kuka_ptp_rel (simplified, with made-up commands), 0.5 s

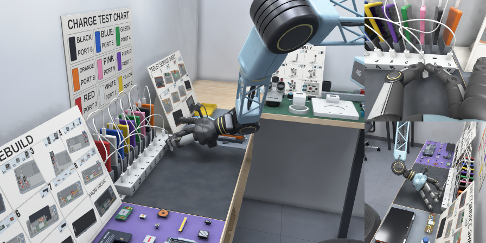R joints -35 82 -40 121 13 -67 137, 760 -97 58, 90 -19 -39, -21 -98 0, 0, tips 0 -13 175, 30 122 159, 0 9 176, -30 125 157. Torso joints 596. Base. Camera 640 1054 574, 7 -93 -36, -100 -8 1

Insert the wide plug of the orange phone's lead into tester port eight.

PTP_REL {A1 -0.63, A2 -0.18, A3 -1.09, A4 0.02, A5 -4.88, A6 -0.47, A7 0.99}
